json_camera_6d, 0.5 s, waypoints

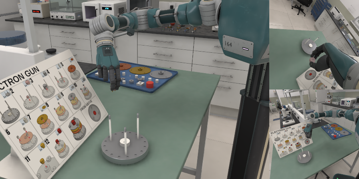R -75 -16 915, 1 91 40, 25 39 -89, 15, tips 15 31 124, 24 61 125, 6 62 126, -10 43 56, -22 42 51. Base. Camera 523, -1 -91 -41
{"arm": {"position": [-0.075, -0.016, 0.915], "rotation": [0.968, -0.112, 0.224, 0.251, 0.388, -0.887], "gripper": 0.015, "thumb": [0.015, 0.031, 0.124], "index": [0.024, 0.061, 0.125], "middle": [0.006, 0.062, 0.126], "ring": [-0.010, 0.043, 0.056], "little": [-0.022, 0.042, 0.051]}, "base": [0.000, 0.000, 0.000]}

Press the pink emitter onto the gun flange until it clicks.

{"arm": {"position": [-0.044, 0.034, 0.803], "rotation": [0.839, -0.228, 0.494, 0.544, 0.328, -0.773], "gripper": 0.000, "thumb": [0.016, 0.054, 0.117], "index": [0.022, 0.051, 0.122], "middle": [0.006, 0.051, 0.121], "ring": [-0.011, 0.043, 0.056], "little": [-0.021, 0.041, 0.051]}, "base": [0.000, 0.000, 0.000]}
